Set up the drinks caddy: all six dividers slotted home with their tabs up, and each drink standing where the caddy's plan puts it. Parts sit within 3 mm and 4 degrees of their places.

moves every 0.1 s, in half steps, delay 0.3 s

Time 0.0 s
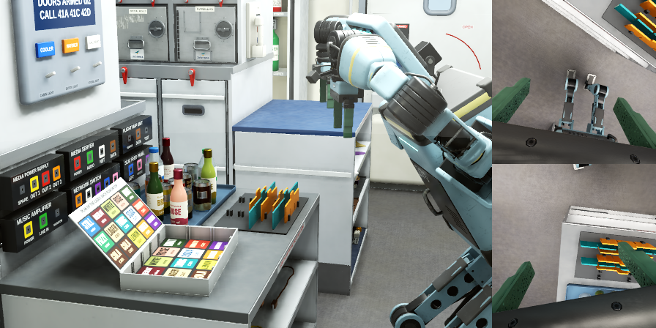C514 R558586771500600499507499400110e599545836 L558587674499600501492499600110e588560608

hold
R500496500 L500496500e495502502
R500484500e508480497 L502484501e486506502
R502470501e513462495 L502470501e480500504
R503458499e516452495 L500458500499500502500e483488507
R503448499499500502500e515448492 L500448500e486480511
R502448501e512450493 L500448500e488478510
R500450500e512450493 L502450501e494472508
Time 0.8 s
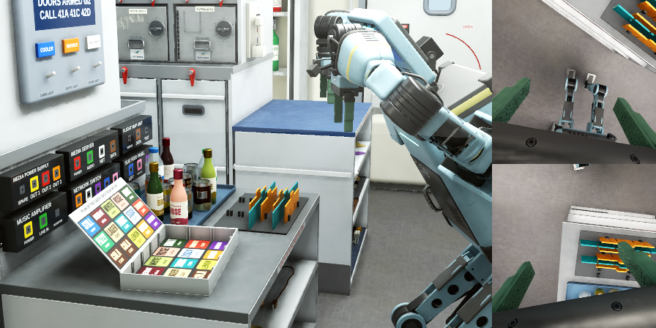C514 R559580771500600499507499400110e601538835 L558580674498600501492499600110e585559609

R500460500e509454495 L502460501e500468504
R500460500e509454495 L500460500e504462502
R500458500e509454495 L500458500499500502500e506460501
R502462501e509456495 L501462498e509462500
R500464500e509456495 L501464498e509462500
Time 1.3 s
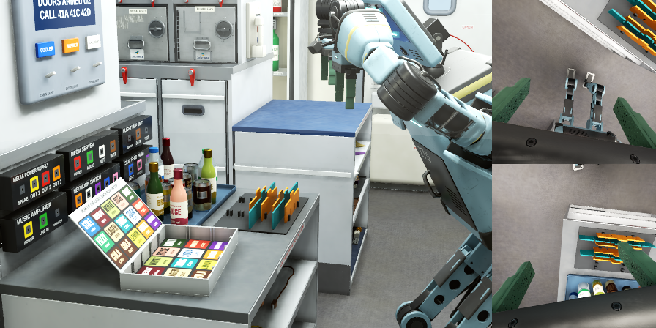C514 R559566771499600499507499400110e604524833 L559567674498600501492499600110e583550611

R500462500e509454495 L500462500e508462502
R498462499e509452495 L499462502e507462504
R498466499e508450493 L497466501501500498500e508464502
R498480499e507454495 L497480501e510468498
R496496500501500498500e500474496 L496496500501500498500
